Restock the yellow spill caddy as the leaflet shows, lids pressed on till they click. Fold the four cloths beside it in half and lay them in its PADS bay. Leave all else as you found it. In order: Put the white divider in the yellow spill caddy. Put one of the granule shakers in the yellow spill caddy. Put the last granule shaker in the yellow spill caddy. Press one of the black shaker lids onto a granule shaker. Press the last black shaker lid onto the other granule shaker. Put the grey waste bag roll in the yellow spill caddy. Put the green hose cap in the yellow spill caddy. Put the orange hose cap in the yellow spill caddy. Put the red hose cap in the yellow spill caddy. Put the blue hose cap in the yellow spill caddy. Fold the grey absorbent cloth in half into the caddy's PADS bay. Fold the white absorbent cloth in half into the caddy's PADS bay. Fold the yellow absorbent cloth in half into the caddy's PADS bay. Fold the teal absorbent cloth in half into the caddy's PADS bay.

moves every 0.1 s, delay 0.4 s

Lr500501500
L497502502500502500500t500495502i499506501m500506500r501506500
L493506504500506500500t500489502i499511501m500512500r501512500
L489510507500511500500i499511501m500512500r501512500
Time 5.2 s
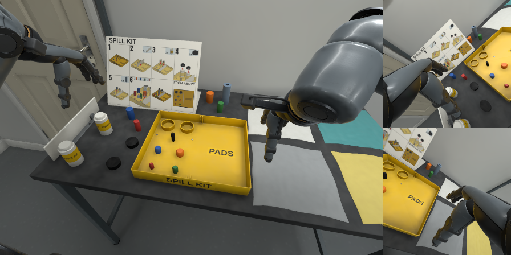C543 R545577323499600500530500596096t517487622i529606624m506607625r482607621e617545260 L430564352499600500470500405096t517513622i529394623m506393625r482393621e385577275 E517543

L486513509500514500500t500489500i499512500m500512500r501512500
L485514510500515500500t500490500i499512500m500512500r501512500
L484514510500515500500t500490500i499511500m500512500r501512500
L484514510500515500500t500489500i499510500m500511500r501510500
L484514510500516500500t500490500i500505500m500505500r500505500
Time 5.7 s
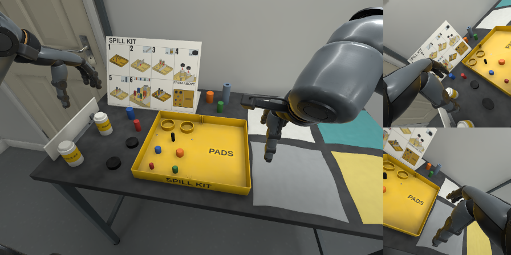C543 R545577323499600500530500596096t517487622i529606624m506607625r482607621e617545260 L426567354499600500458500409081t517502624i528406625m506405625r483405621e386579275 E517543

L485514511501516500500t500501500i500501500m500501500r500503500
L485515511501515500500t500490499i499507499m500504499
L484514510500515500500t500499500i500501500m500502500
L484514510500515500500t500492499i500505499m500503499
L484514510500515500500t500501500i500498500m500499500
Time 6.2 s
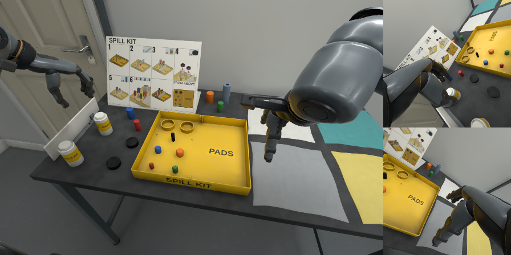C543 R545577323499600500530500596096t517487622i529606624m506607625r482607621e617545260 L418575360500600500433500425050t517487624i527420625m506420625r484420621e387582275 E517543

L484514510500516500500i500498500
L485514510500516500500e500487511
L485514511501515501500e498483509
L484514511501515501500t500501500e500483512
L484514510500515500500e503484515
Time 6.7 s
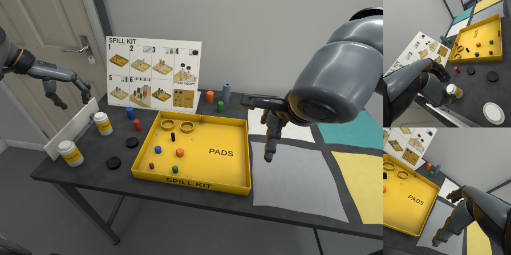C543 R545577323499600500530500596096t517487622i529606624m506607625r482607621e617545260 L409583366500600500415500448043t517483623i526424624m506422624r485421621e388580280 E517543

L484514510500515500500e506485518
L484514511501515500500
L485514511501516500500
L485515511500516501500
L484515511500515501500
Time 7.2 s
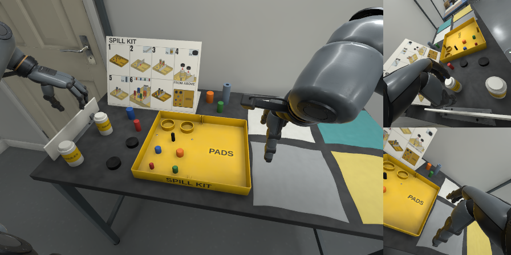C543 R545577323499600500530500596096t517487622i529606624m506607625r482607621e617546260 L400591372500600500403500475047t517485624i526422624m506421624r485421621e389572287 E517543

L485515511500515500500
L491515509500514500500
L495510505500510501500
L495502502501504502500
L496498500
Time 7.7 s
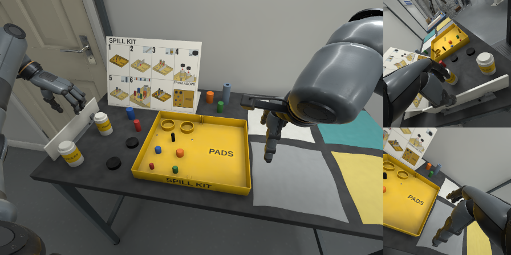C543 R545577323499600500530500596096t517487622i529606624m506607625r482607621e617546260 L391599378501600500400501505047t517485624i526422624m506421624r485421621e398565301 E517543

hold
L499500500500500500500
Le503491502
hold
hold
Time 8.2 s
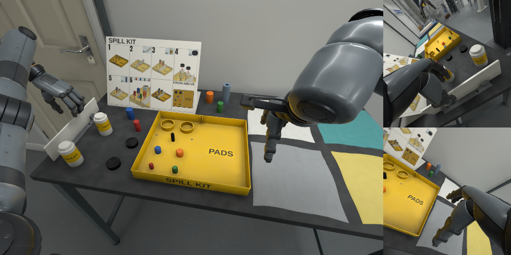C543 R545577323499600500530500596096t517487622i529606624m506607625r482607621e617546260 L388602380500600500401500517047t517485624i526422624m506421624r485421621e410555314 E517543

hold
hold
hold
hold
hold
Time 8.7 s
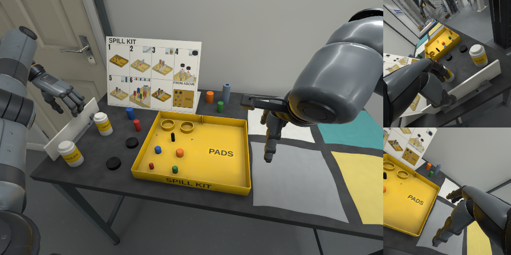C543 R545577323499600500530500596096t517487622i529606624m506607625r482607621e617546260 L388602380500600500401500517047t517485624i526422624m506421624r485421621e411553314 E517543

Lt500497500i500502500m500502500r500503500
Lt500495500i500505500m500504500r500505500
Lm500504500r500505500
Lt500496500i500504500m500504500r500505500
Lt500496500i500504500m500504500r500505500
Lt500496500i500504500m500504500r500505500
Lt500496500i500504500m500504500r500505500
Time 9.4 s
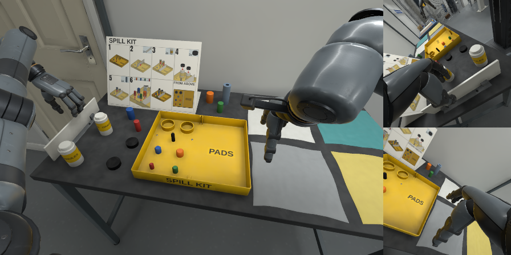C543 R545577323499600500530500596096t517487622i529606624m506607625r482607621e617546260 L388602380500600500401500517043t517483624i526424625m506423624r485423621e411553314 E517543

Lt500496500i500504500m500504500r500505500
Lt500496500i500504500m500504500r500505500
Lt500496500i500504500m500504500r500505500
Lt500496500i500504500m500504500r500505500
Lt500496500i500504500m500504500r500505500
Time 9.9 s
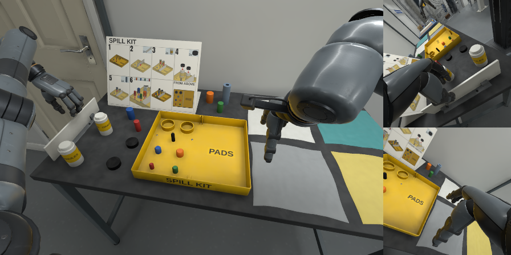C543 R545577323499600500530500596096t517487622i529606624m506607625r482607621e617546260 L388602380500600500401500517031t517477624i526430624m506429624r485431621e411553314 E517543

Lt500495500i500504500m500504500r500505500
Lt500495500i500504500m500504500r500505500
Lt500495500i500505500m500504500r500506500
Lt500495500i500505500m500504500r501506500
Lt500495500i500505500m500504500r500505500
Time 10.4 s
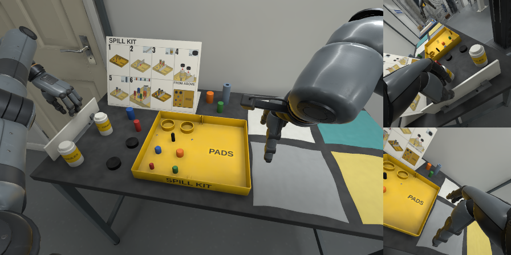C543 R545577323499600500530500596096t517487622i529606624m506607625r482607621e617546260 L388602380500600500401500517019t517471624i525436625m506435624r486439621e411553314 E517543

Lt500495500i500505500m500504500
Lt500495500i500505500m500504500
Lt500495500i500504500m500504500
Lm500504501
Lt500495498i500504499m500501500
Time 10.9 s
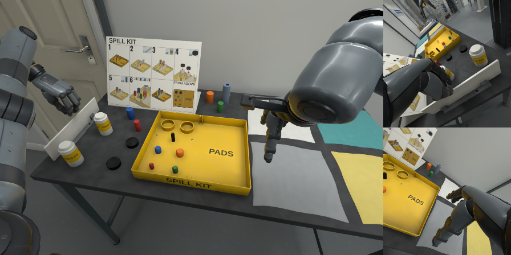C543 R545577323499600500530500596096t517487622i529606624m506607625r482607621e617546260 L388602380500600500401500517005t517464624i524443625m506441624r487447621e411553314 E517543

Lt502484494i499510496m500504498
Lt502483494i499511496
Lt502486495i499509496
Lt501495499i500505499m500501500
Lt501499499i500503499m500499500
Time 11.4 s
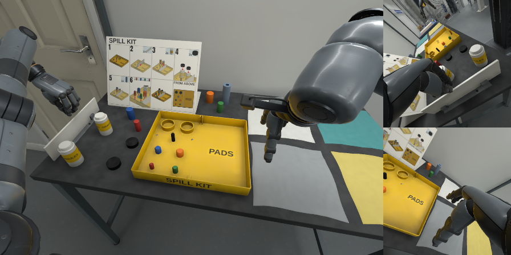C543 R545577323499600500530500596096t517487622i529606624m506607625r482607621e617546260 L388602380500600500401500517000t517459624i524447625m506447625r487448621e411553314 E517543

Lt501499499i500503499
Lt500499499i500502499m500501500
Lm500501500
hold
hold
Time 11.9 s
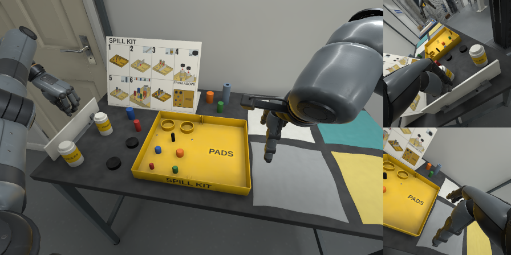C543 R545577323499600500530500596096t517487622i529606624m506607625r482607621e617546260 L388602380500600500401500517000t516457624i524447626m506447624r487448621e411553314 E517543

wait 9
Li500498500
Li500498500
Lt501497498i500498500
Li500498500
Lt501496498i500499500
L499501500501500500500t501497499i500497500m500499500r500499500
L498501500503500500500t500506500i501488502m500491501r499491501e480508487
L499501499504500500500t500518501i502479502m500486501r499485500e469512476
L500502497505500499500t500523500i503473500m500483500r498482500e471508474
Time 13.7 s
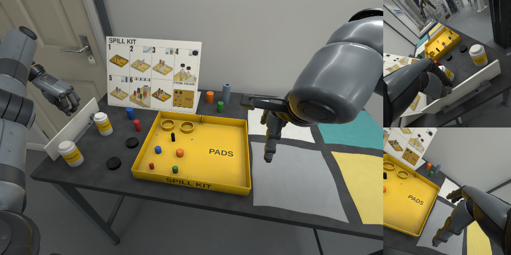C543 R545577323499600500530500596096t517487622i529606624m506607625r482607621e617546260 L388602380500600500401500517000t515460623i524450625m506448624r487448621e411553314 E517543

L501502497506500498500t501518500i502481498m500485500r499489499
L501501498507500498500m500489500r499489500
L501502498507500498500t501503500
L500502498507500498500m500498500
L500502498507500499500t500499500
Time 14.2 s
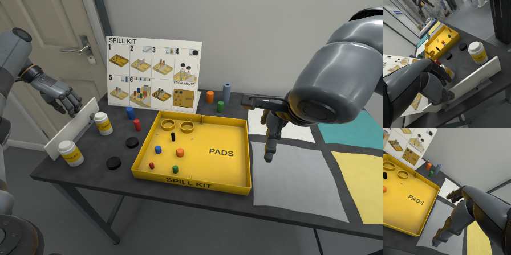C543 R545576323499600500530500596096t517487622i529606624m506607625r482607621e618545260 L387603379500600507401499517031t515478624i526429626m506432625r486432621e401556306 E517543

L500502498507501499500i500501500
L500502498506501499500
L500501499504500499500
L500501499503500499500
hold
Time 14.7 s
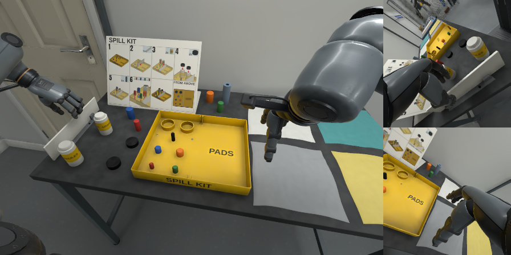C543 R545576323499600500530500596096t517487622i529606624m506607625r482607621e617545260 L388604379503598520401499517043t516483623i526423625m506424625r485424621e392557296 E517543

L500500500
hold
hold
L501504500
L501509500
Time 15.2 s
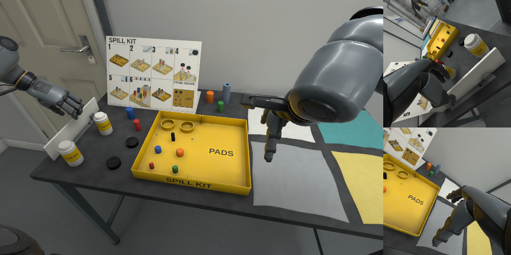C543 R545576323499600500530500596096t517487622i529606624m506607625r482607621e617545260 L388605379504597526402500518042t516483623i526424625m506424625r485424621e389557291 E517543

L500513500500499500500
L500516500
L500517500
L500516500499500500500
L500512500
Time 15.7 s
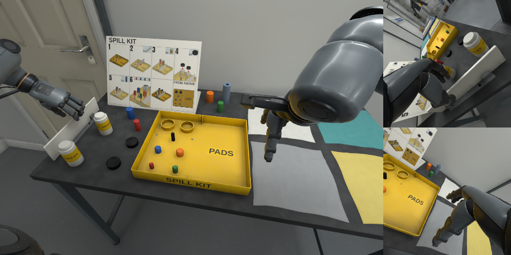C543 R545576323499600500530500596096t517487622i529606624m506607625r482607621e617545260 L388607379505597526402500518042t516483623i526424625m506424625r485424621e389558292 E517543

L501507501
L500503500
hold
hold
hold
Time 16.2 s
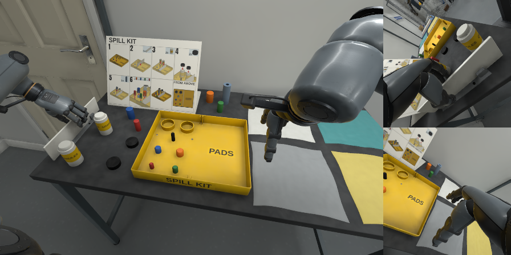C543 R545576323499600500530500596096t517487622i529606624m506607625r482607621e617545260 L388615379504597525401500517042t516483623i526424625m506424625r485424621e390562292 E517543

Lt500495501i499506500m500505500r501506500
hold
Lt500495500i499506500m500505500r501506499
Lt500494500i499506500m500506500r501506499
Lt500495500i499506500m500505500r500506500
Lt500495500i499506500m500506500
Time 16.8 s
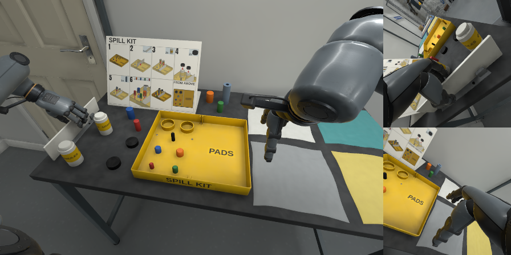C543 R545576323499600500530500596096t517487622i529606624m506607625r482607621e617545260 L388616379504597525401500517038t516481624i526427625m506427625r485427621e390562292 E517543

Lt500495500i499507500m500506500r500504500
Lt500494500i499507500m500506500r500505500
Lt500495500i499507500m500506500r500505500
Lt500494500i499507500m500506500r500505500
Lt500494500i499507500m500506500r500505500
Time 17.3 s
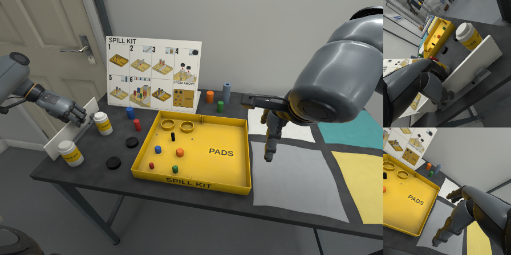C543 R545576323499600500530500596096t517487622i529606624m506607625r482607621e617545260 L388616379504597525401500517021t516473624i525436625m506435625r486435621e390562292 E517543

Lt500494499i499506499m500506499r500505500
Lt500498500m500503500r501506500
Lt502484494i499512495m500504498r501509500
Lt504469486i498519491m500507496
Lt507458477i498525487m500510494r501507497
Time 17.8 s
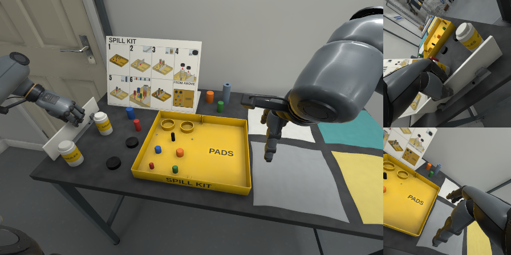C543 R545576323499600500530500596096t517487622i529606624m506607625r482607621e617545260 L388616379504597525401500517004t516465624i524445626m506444625r487443621e390562292 E517543

Lt507460477r501510495
Lt507460477i498526487m500510494
Lm500510495r501509496
Lt507460478
hold
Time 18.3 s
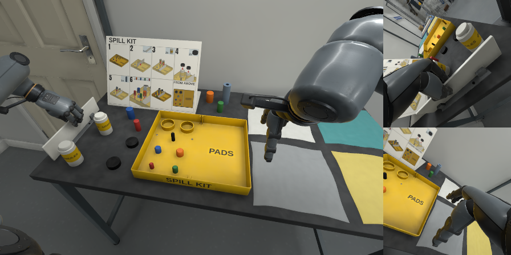C543 R545576323499600500530500596096t517487622i529606624m506607625r482607621e617545260 L388616379504597525401500517000t516463623i524448625m506447624r487447622e390562292 E517543

L500500500
hold
L500498500
L500495500
L500491500r501510495
L500487500
L500485499
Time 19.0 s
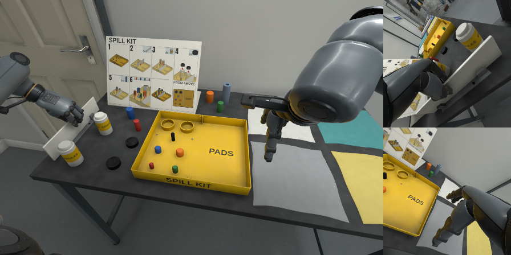C543 R545576323499600500530500596096t517487622i529606624m506607625r482607621e617545260 L388616379504597525402500517000t516463623i524448625m506447624r487447622e390562293 E517543

L500485499
L500488500500499500500
L500491500
L500495500
hold
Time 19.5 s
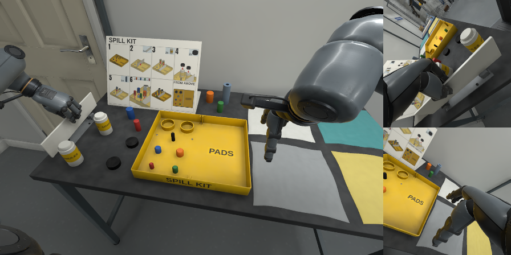C543 R545576323499600500530500596096t517487622i529606623m506607625r482607621e617545260 L388610379504597525401500517000t516463623i524448625m506447624r487448622e390560292 E517543

hold
L500492499
L501483499
L501475499
L500471499i498527486m500508496
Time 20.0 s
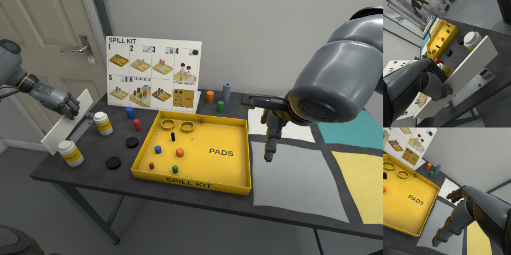C543 R545576323499600500530500596096t517487622i529606624m506607625r482607621e617545260 L388607379504597525401500516000t516463623i524447626m506447624r487449621e389559292 E517543

L500470500
L500471500
L501477500
L501485499
L500493499
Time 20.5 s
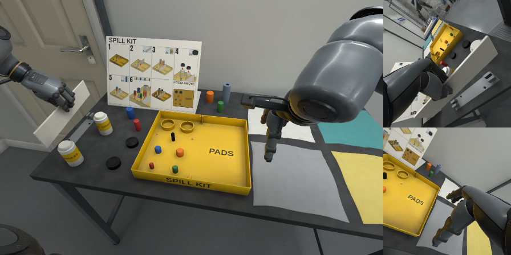C543 R545576323499600500530500596096t517487622i529606624m506607625r482607621e617545260 L388596379504597525401500516000t516463623i524447626m506447624r487449621e389555292 E517543

hold
hold
hold
L510499498500501500500e496496496
L520498495e492493489
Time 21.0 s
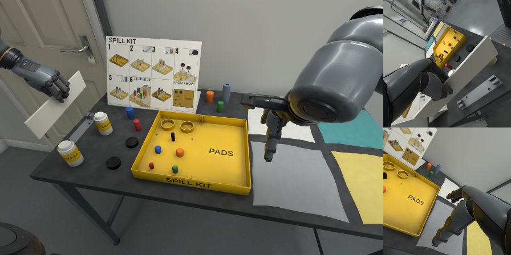C543 R545576323499600500530500596096t517487622i529606624m506607625r482607621e617545260 L388587379504597525401500516000t516463623i524447626m506447624r487449621e389552292 E517543

L528498492500502500500
L535498491499502499500
L537498491499502499500
L537499491499502499500
L537499491499502499500e497491492
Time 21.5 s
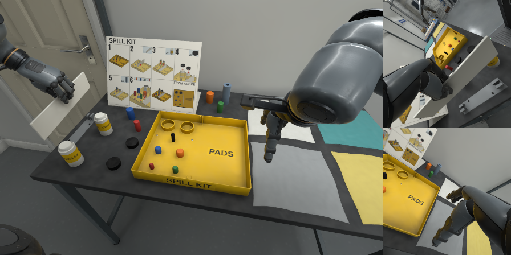C543 R545577323499600500530500596096t517487622i529606624m506607625r482607621e617546260 L394588377504597525402500517000t516463623i524447626m506447624r487449621e388551290 E517543

L537498491499502499500
L537498491499502499500
L536498491499502500500
L536498492499502500500
L537499492499502499500
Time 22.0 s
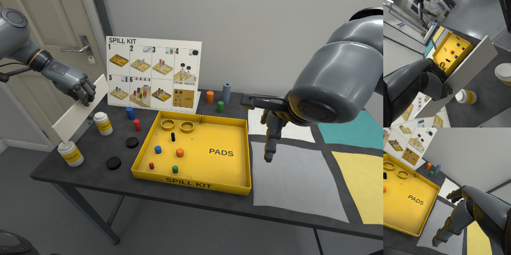C543 R545576323499600500530500596096t517487622i529606624m506607625r482607621e617545260 L414587372506597523402501521000t516463623i524447626m506447624r487449621e385546284 E517543

L537501493
L537501494e502502505
L538501494e503502507
L537502494
L537502494
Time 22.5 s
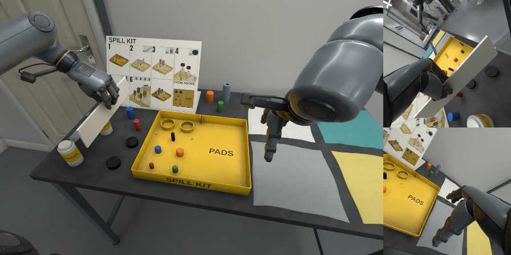C543 R545576323499600500530500596096t517487622i529606624m506607625r482607621e617545260 L435586368507598520403502525000t516463623i524447626m506447624r487449621e385546283 E517543

L537502494
L537502494
L537502495t507461478m500507497r501509495
L538502495
L538502494
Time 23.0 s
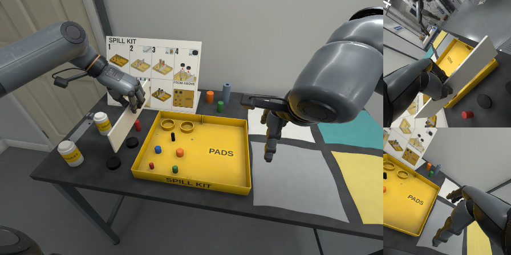C543 R545577323499600500530500596096t517487622i529606624m506607625r482607621e617545260 L456588365507598520403502525000t516463623i524447626m506447624r487449621e387549287 E517543

L537502494
L537502494
L537502494e515506517
L537503494
L534507494
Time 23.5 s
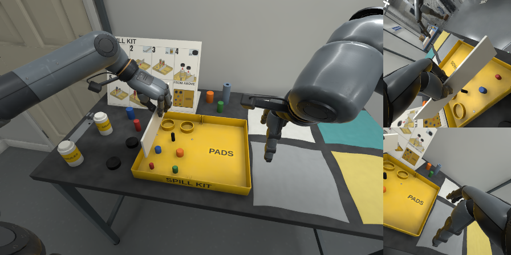C543 R545577323499600500530500596096t517487622i529606624m506607625r482607621e617545260 L477589361507598520403502525000t517463623i524447626m506447624r487449621e392556295 E517543

L531513494
L526520494
L520524494
L514521496
L509514497
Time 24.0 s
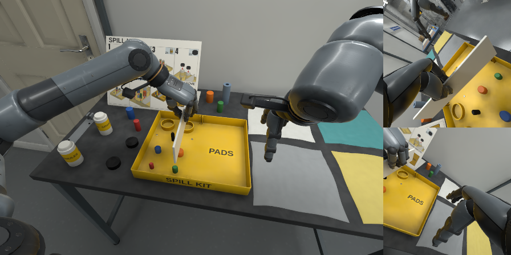C543 R545576323499600500530500596096t517487622i529606624m506607625r482607621e617545260 L496592358508598520403502525000t517463623i524447626m506447624r487449621e400561304 E517543

L504507498500500500500
hold
hold
hold
L500501500
